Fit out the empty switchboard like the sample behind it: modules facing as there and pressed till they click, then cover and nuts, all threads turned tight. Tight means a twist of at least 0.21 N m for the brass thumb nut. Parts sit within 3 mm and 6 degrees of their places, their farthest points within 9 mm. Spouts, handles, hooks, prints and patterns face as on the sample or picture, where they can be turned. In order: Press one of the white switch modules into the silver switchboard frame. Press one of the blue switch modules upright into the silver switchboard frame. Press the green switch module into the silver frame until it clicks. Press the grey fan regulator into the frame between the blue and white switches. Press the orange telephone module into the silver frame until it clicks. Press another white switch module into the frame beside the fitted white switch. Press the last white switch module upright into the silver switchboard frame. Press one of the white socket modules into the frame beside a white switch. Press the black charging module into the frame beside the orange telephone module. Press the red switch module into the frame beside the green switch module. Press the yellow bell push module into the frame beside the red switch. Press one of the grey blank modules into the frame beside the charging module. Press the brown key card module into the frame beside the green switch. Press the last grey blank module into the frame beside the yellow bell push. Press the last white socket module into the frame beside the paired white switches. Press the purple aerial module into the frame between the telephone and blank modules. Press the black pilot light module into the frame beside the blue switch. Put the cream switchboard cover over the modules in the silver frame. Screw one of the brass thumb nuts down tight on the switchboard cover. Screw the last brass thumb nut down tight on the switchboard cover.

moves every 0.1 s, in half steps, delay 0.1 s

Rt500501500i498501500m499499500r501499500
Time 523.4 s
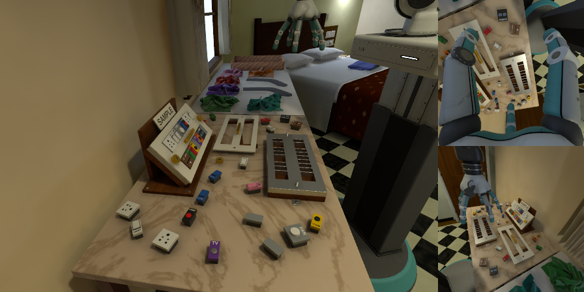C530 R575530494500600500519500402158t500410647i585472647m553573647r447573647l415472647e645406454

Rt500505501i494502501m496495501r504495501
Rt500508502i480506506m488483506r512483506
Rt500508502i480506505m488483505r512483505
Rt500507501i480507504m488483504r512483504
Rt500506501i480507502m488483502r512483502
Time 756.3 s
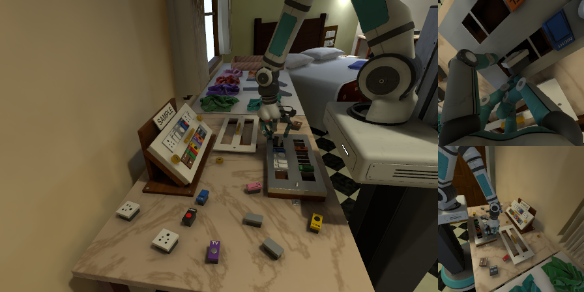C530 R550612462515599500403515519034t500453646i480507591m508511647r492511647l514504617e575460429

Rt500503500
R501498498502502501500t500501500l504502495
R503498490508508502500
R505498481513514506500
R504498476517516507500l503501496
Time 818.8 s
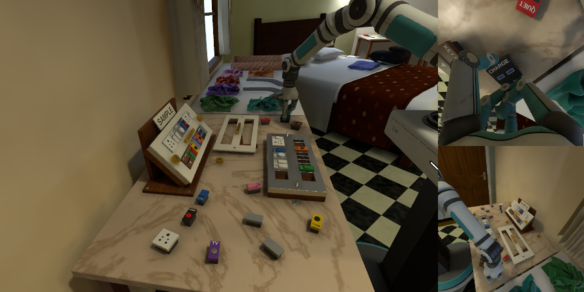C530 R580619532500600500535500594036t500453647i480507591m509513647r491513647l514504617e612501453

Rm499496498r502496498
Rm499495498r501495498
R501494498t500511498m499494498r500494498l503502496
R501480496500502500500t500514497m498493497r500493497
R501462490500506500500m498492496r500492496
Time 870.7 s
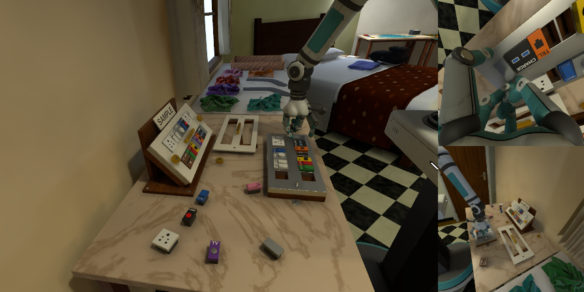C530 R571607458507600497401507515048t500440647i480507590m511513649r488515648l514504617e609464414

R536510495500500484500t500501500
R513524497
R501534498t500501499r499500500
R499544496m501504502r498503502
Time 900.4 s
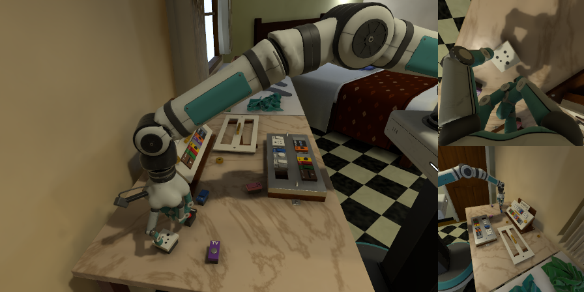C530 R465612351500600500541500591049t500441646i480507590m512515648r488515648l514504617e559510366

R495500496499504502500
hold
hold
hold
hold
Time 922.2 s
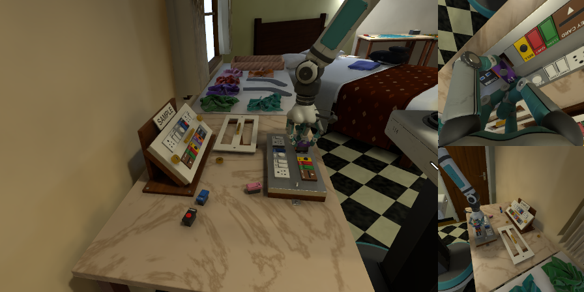C530 R567604433500600500401500515035t500455647i480507590m510513648r492513647l514504617e614457399

hold
R504506501495500503500
R505512504495502505500
R505518504497502503500
R504522501
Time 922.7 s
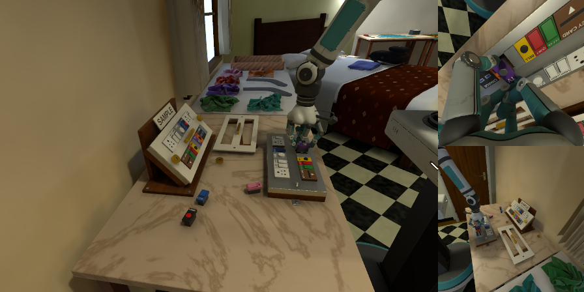C530 R567606433498600498401498516035t500455647i480507590m510513648r492513647l514504617e613457401

R502518501
R500512500
R500512500
R502510501
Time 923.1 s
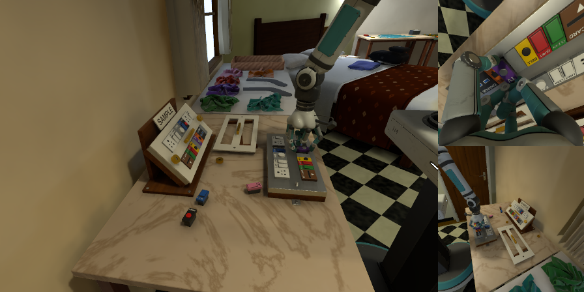C530 R567610433498600497401498516035t500455647i480507590m510512648r492513647l514504617e610459403

R502510501
R500514500
hold
hold
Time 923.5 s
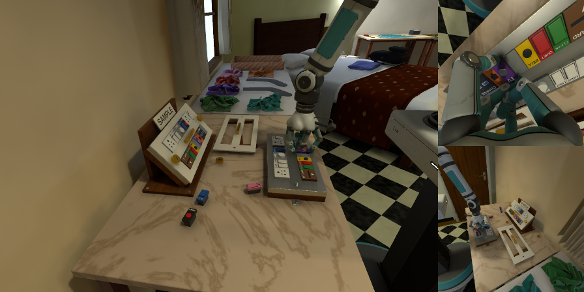C530 R567612433498600497401498516034t500455647i480507590m510512647r492512647l514504617e609460404

R502502501
hold
Rm499499499r500499499l501501498
R502500501t500509498r500499500
R500498500
Rm500498499
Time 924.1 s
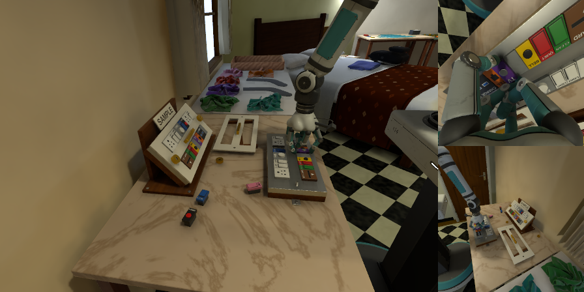C530 R568612433498600497401498516036t500455647i480507590m509514648r492514647l514504617e609460404

Rm500497499r500497499
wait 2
Rt500496501m501500500r498500500
hold
R500498500t500496501
Rt500496500
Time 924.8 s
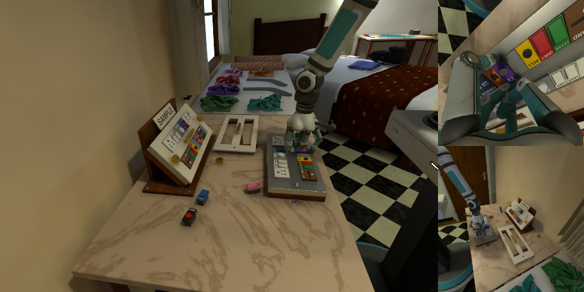C530 R567611433498600498401498516039t500452648i480507590m510514648r491514648l514504617e609460404

hold
hold
Rt500498500
hold
hold
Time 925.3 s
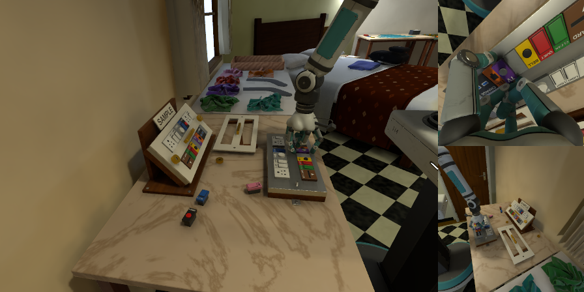C530 R567611433498600498401498516042t500448648i480507590m510514648r490514648l514504617e609460404

R498478499499500489500t500492499l503501496
R498460499498500477500
R523470498500500471500
R547492496499500473500l503502496
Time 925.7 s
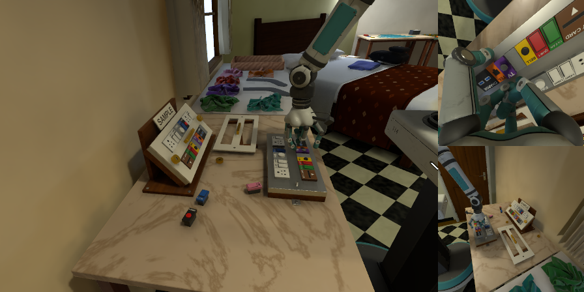C530 R568606433509600497402509516047t500441647i480507590m510514648r490514648l514504617e609460402

R536510495498500483500t500500499
R513522497500500494500t500501500
R498532499t500501500
R496536499
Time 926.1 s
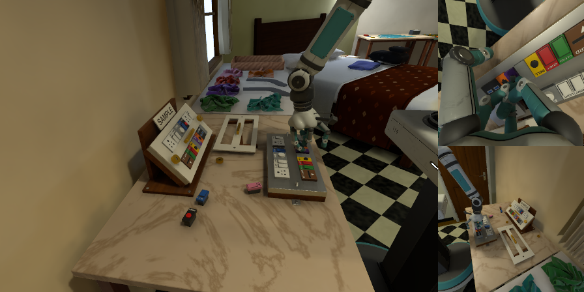C530 R573609433519598497403519516045t500440647i480507590m510512646r490512647l514504617e607461403

R505534495
R514532495
R514530495
R509520498m500507504
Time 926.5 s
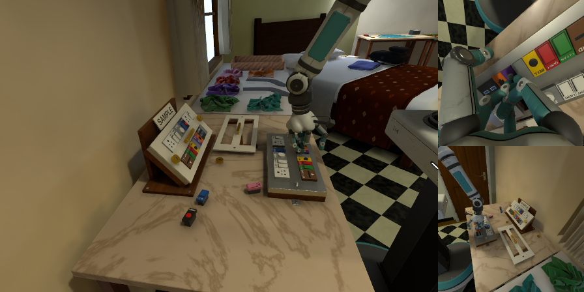C530 R572611433518598497403518516039t500441647i480507590m510506643r491506643l514504617e604462404

R511492497
R515468498
R510470501
R504486501
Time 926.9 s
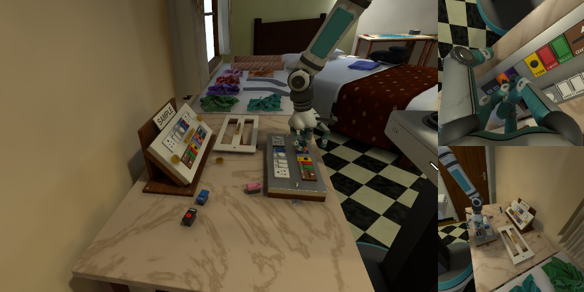C530 R574607433519598497403520516045t500441647i480507590m510512647r490513647l514504617e607461403

hold
hold
hold
hold
R493494494500504500500
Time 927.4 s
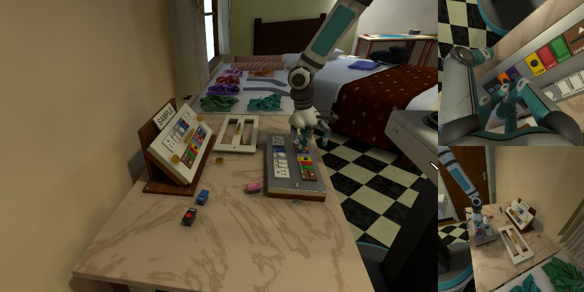C530 R574607433520598496403520516046t500441647i480507590m510513647r490514648l514504617e608460403

R481492487499510502500
R456488471501524504500
R430484454503538505500
R407486439503548505500
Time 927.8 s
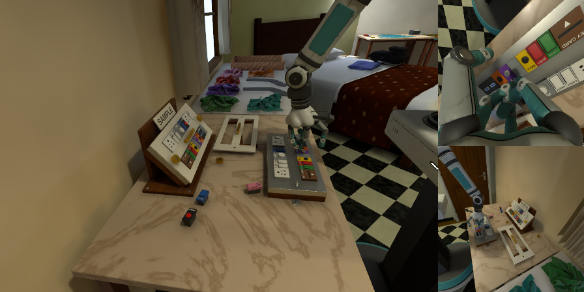C530 R569605429518598495405518525046t500441647i480507590m510513647r490514648l514504617e607460401

R394490432502554507500
R389494428502558507500
R389498428502560507500
R389504428502560507500
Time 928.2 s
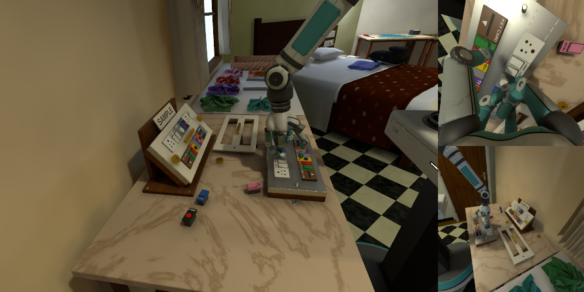C530 R546603414512599492422514561046t500441647i480507590m510513647r490514648l514504617e599463395

R389510428505558505500
R389514428505558505500
R387514428505560505500
R387516428505560505500
